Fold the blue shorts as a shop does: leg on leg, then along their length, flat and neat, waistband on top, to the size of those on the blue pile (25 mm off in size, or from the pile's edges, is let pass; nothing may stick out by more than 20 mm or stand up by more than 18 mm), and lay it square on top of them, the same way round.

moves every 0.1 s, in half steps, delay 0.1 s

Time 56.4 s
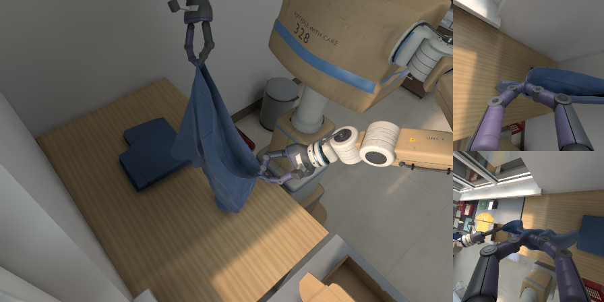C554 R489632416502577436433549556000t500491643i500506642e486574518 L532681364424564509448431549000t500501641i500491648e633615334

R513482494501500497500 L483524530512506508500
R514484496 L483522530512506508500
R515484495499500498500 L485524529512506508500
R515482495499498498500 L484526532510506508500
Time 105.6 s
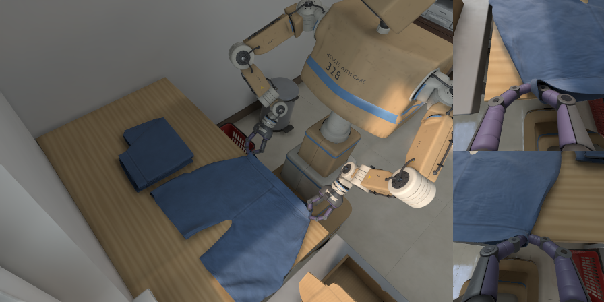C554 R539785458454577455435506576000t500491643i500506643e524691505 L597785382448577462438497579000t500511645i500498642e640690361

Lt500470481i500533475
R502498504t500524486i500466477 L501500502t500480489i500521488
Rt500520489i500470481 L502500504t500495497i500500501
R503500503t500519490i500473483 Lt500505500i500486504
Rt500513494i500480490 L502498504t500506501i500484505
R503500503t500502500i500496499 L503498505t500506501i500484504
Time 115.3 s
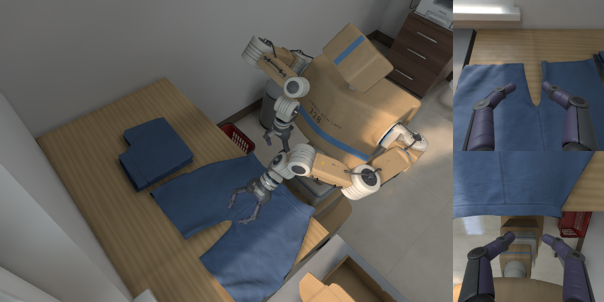C554 R561753440500600500439500579046t500469646i500531647e537674487 L520749366439571464442490581044t500531646i500470647e612705374

R501540502e494550492 L503538501e497538497
R501532502e495546494 L503532501e496534500
R503526501e498542496 L503524503e496530500
R503514503e498528496 L503512503
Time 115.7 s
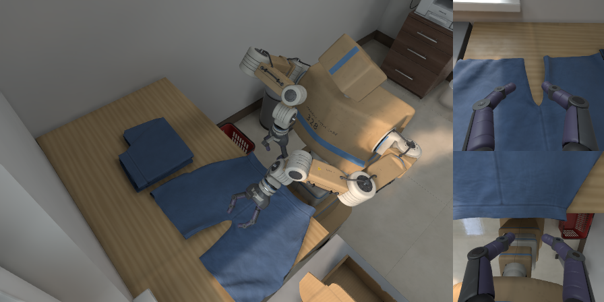C554 R561761440500600500439500579046t500469646i500531647e536684486 L520757366439571464442490581044t500531646i500470647e612713373

R503506503e498516496
hold
hold
hold
hold
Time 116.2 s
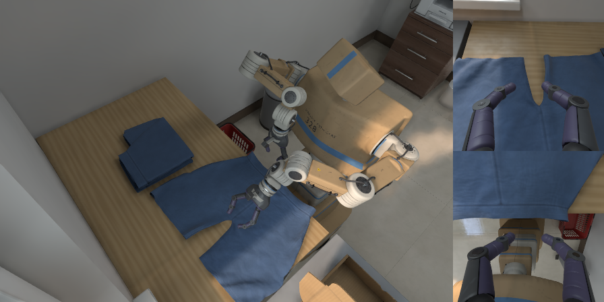C554 R561763440500600500439500579046t500469646i500531647e536688486 L520758366439571465442490581044t500531646i500470647e612716373

hold
B502504500
R501498502 B506514501
B511528502
B515539502
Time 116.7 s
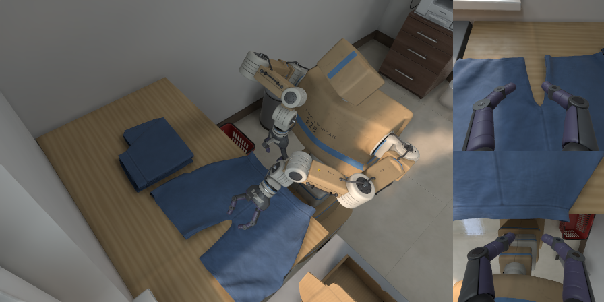C554 R561763439500600500439500579046t500469646i500531647e536688484 L520758366439571464442490581044t500531646i500470647e613716370

B519548502
B521554503
B523557504
B523557503
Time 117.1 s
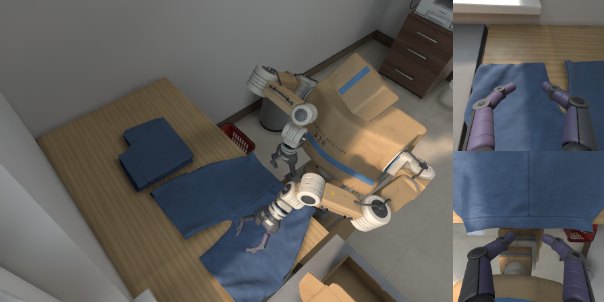C554 R568763417500600500438500578046t500469646i500531647e543688463 L528758343439571464441490580044t500531646i500470647e620716350

B521553503
B518546503
B514536502
B510524501
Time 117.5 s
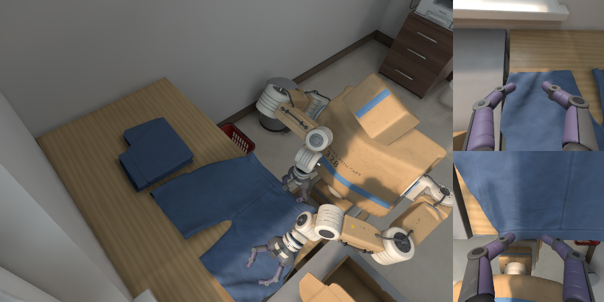C554 R576763392500600500437500578046t500469646i500531647e550688439 L537758318439571464440490580044t500531646i500470647e628716327

B504511501
hold
hold
hold
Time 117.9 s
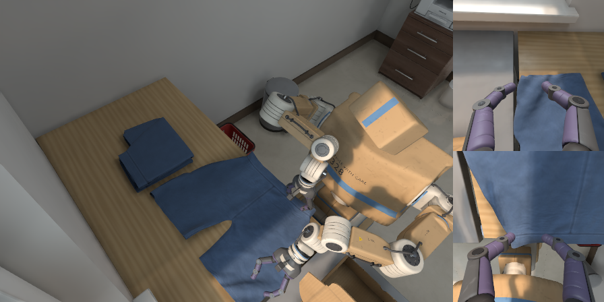C554 R578763386500600500437500578046t500469646i500531647e552688433 L539758312439571463440490580044t500531646i500470647e630716321

hold
hold
hold
R515510500t500501500i500499500e506500493 L498514496498500501500t500499500
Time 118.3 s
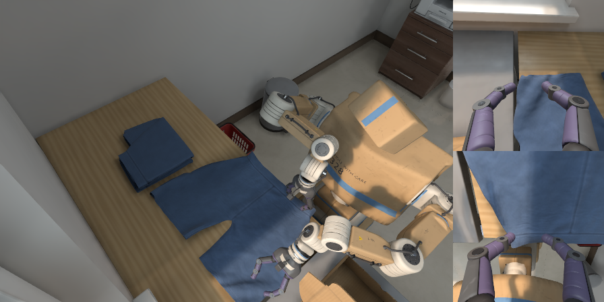C554 R578763386500600500437500578046t500469646i500531647e552688432 L539758312440571463440490579044t500531646i500470647e630716320

R526524495t500505499i500492498e514498487 L492530488496500502500t500498499i500502499
R532530492t500501500i500498500e517498484 L489536485495498503500t500494499i500508498
R532528494t500509498i500487497e518498483 L489538485t500499500i500502500
R532528494t500500501i500500501e518498483 L490536487495500503500t500494499i500509498
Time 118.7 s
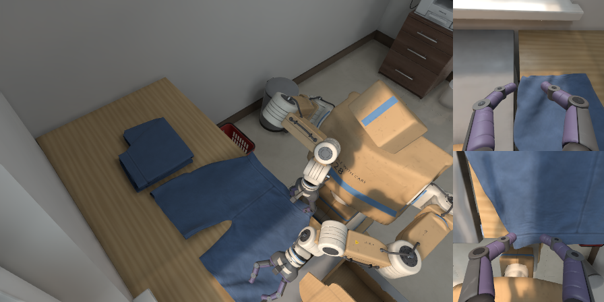C554 R582767385500600500437500578038t500471646i500526646e555687430 L537764310439569461440491579040t500529646i500472646e630719320

R532528494t500507499i500491498e518500483 L490538487495500503500t500501500i500499500
R532528492t500498501i500504502e517508479 L488536488495498503500t500499500i500499500
R532528492t500500501i500502501 L490536487i500498501
R531528495i500504501 L490536487496500502500t500496499i500506499
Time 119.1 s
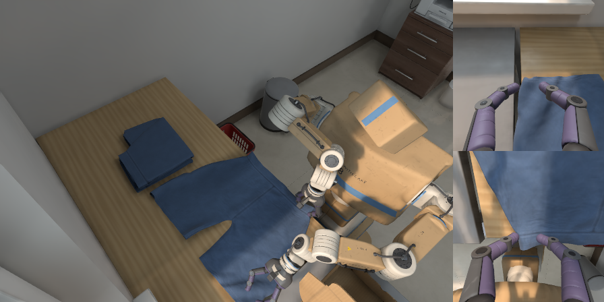C554 R589774383500600500437500578028t500476645i500521645e559687426 L534772306439567459439493579034t500527646i500476646e629724320

R529526496 L490534487495500503500t500500501i500500501
R519516498t500500499 L494520492t500493498i500510497
Rt500500499 Lt500501501i500497501
hold
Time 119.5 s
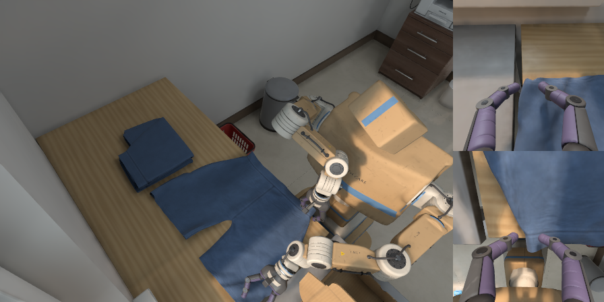C554 R594779382500600500437500578034t500474647i500525646e562691421 L532779303438566456439495579029t500524646i500478646e629728321

hold
hold
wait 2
L501496502
hold
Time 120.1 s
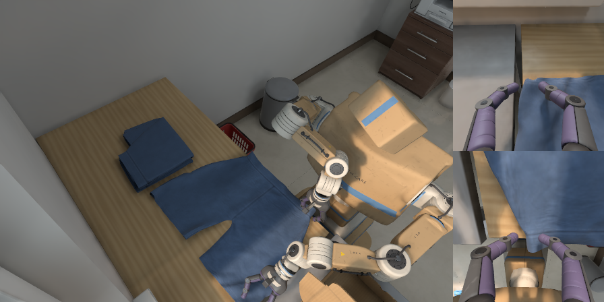C554 R594779382500600500437500578034t500474646i500525646e561691421 L532779303438566457439495579033t500525646i500475647e629729321

hold
hold
R500506500t500502499i500496499 L502502504
R502516499t500508498i500488497 L503508503
R504520500t500504499i500493498 L503512501
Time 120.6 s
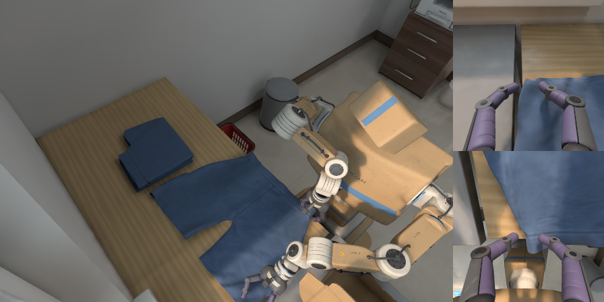C554 R594781382500600500437500578031t500475645i500523646e561691421 L532780304438566457439495579033t500525646i500475647e629729321

R504520500t500512497i500482494 L503512501
R503520501t500500501i500499501 L503512503
R503518501t500496502i500506503 L503510503t500499500i500501500
R502510504t500494502 L502508504t500494498i500508498
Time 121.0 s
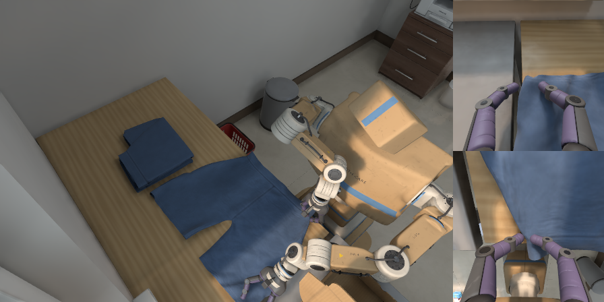C554 R594785381500600500437500578012t500483644i500512643e561694419 L532783303438566456439495579033t500525646i500475647e629730321

Rt500498501i500506502 L500506504t500496500i500504500
R499498503 L499504507t500490497i500514496
R499500503t500500501 L499504507t500498501i500501501
R500500504t500505499i500493498 L499502507t500490497i500515495
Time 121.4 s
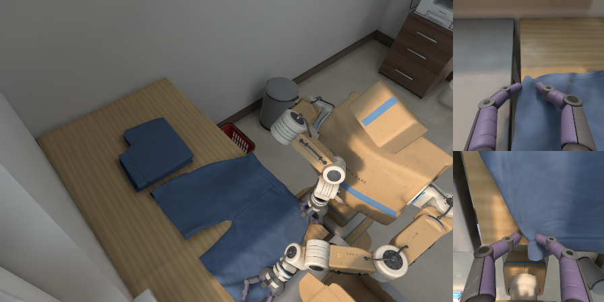C554 R594786382500600500437500578023t500479646i500519646e561695419 L531785304438566457439495579017t500518645i500484645e629731321

R498498505t500504500i500499500 L498502505t500485494i500521491
Rt500510497i500487496 L500502504t500477489i500532482
R500498504t500502500i500500501 L500500504t500484493i500522488
R500498504t500510496i500486495 L500498504t500487495i500519491
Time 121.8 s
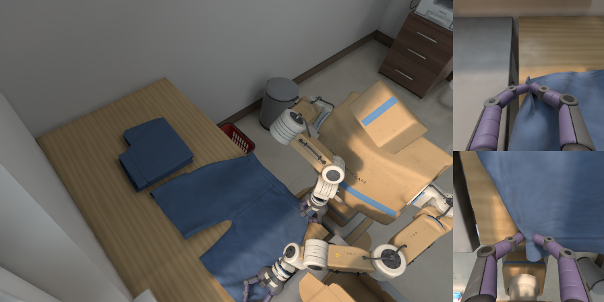C554 R594787382500600500437500578014t500484645i500514645e560695419 L531786305438566457439495579000t500510642i500493642e628732322

R498498505t500520490i500473485 Lt500484493i500523488
Rt500529483i500461473 L502496504t500480489i500529482
R500498504 L503498505t500477486i500533478
R500498504t500526484i500465474 L501498506t500476486
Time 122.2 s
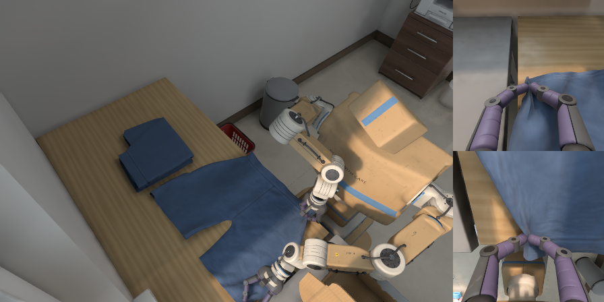C554 R593787383500600500437500578000t500491643i500506643e560695420 L530786305438566457439495579000t500509643i500493643e628732323

R498498505i500464474 L500498504t500475484i500535475
Lt500474484i500536474
R500498504t500526484 L500496504t500473483i500537473
R500498504
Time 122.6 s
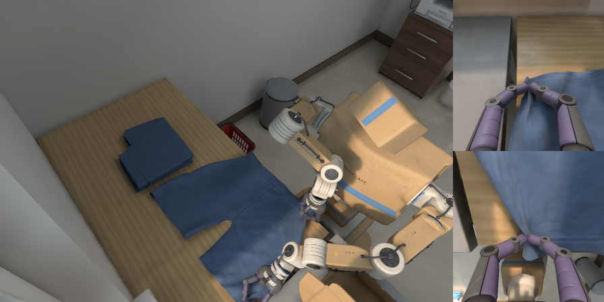C554 R593787383500600500437500578000t500491643i500506643e559695420 L530786306438566456439495579000t500509643i500493643e627732323

R498498505 L500498504
L500498504
hold
hold
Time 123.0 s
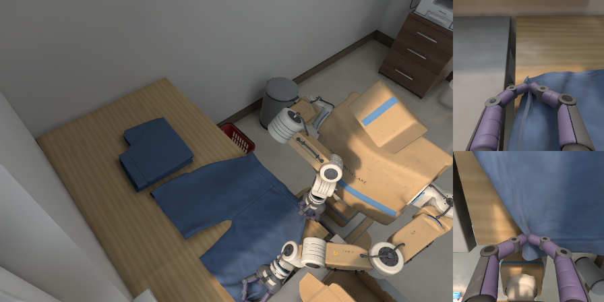C554 R592787384500600500437500578000t500491643i500506643e559695420 L529786306438566457439495579000t500509643i500493643e627732324

hold
R502490504 L503486503
R500482504 L502476504
R500478504 L500472504
R500478504 L500474504
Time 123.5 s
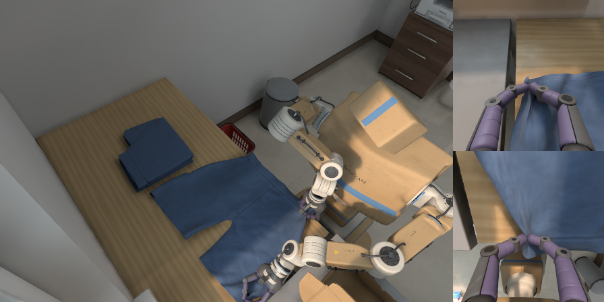C554 R592785384500600500437500578000t500491643i500506643e559694421 L529783306438566457439495579000t500509643i500493643e627731324

R501478506 L500474504
R500478504 L500472504
R500478504 L502472504
R502480504 L502476504
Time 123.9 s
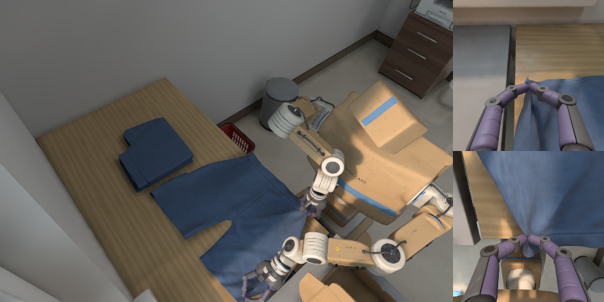C554 R592780385500600500437500578000t500491643i500506643e559691423 L529778307438566457439495579000t500509643i500493643e626728325

R502488504 L501484502
R501494502 L501492502
hold
hold
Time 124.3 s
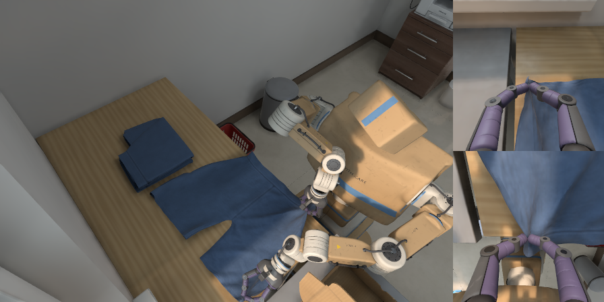C554 R592778385500600500437500578000t500491643i500506643e559690424 L529776307438566457439495579000t500509643i500493643e626726325

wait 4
R499486507494498496500 L501478506501500502500
R494474511490498493500 L498460510503502503500
R491470515490500492500 L495454513504502505500
R491472513490500492500 L494454511504502505500
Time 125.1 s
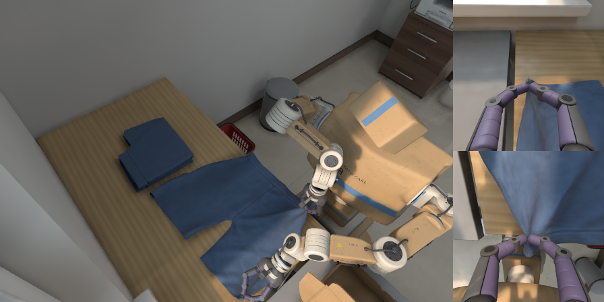C554 R591776386503600496437504577000t500491643i500506643e556689427 L528772308437565458439493579000t500509643i500493643e626724325

R492470512490500492500 L496454511504502505500
R492470512489500490500 L496454511503502503500
R493472514489500490500 L496454511503502503500
R493470514490500492500 L494452511504502505500
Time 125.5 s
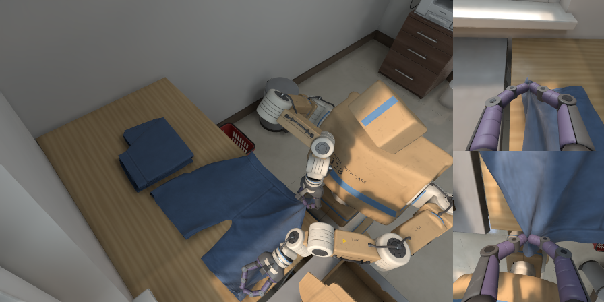C554 R589770388509599488437515577000t500491643i500506643e549688436 L527763310435565461441489580000t500509643i500493643e626720326

R491470515490500492500 L493452514504504505500
R490472516489500490500 L493452519504504505500
R488474517489500490500 L492452521505504506500
R488474517490500492500 L491452519507502506500
